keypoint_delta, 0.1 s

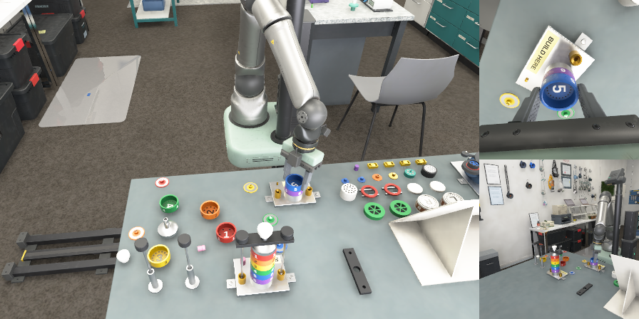R 162 716 709, -10 99 -10, 72 0 -70, 55. Camera 789, 0 66 75, 100 0 0

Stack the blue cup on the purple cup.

R500500500491500509510500491
